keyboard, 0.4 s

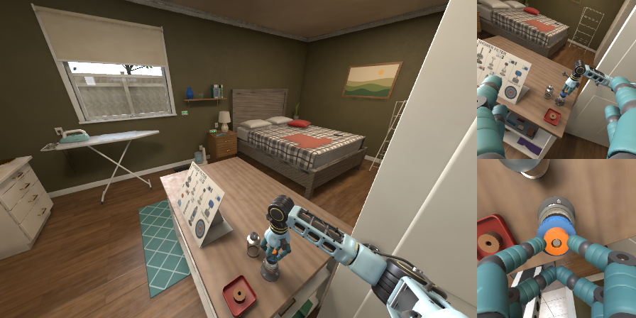R 138 577 396, 0 100 0, 97 0 25, 20, tips 18 -18 130, 19 18 131, -19 5 126, -19 -5 126. L -305 136 124, 61 27 75, 79 -28 -55, 112, tips 19 66 131, 19 -66 131, -19 -66 131, -19 66 131. Base. Camera 1516, 0 42 91, 100 0 0

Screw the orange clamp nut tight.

R> a2 s1 e3 x15
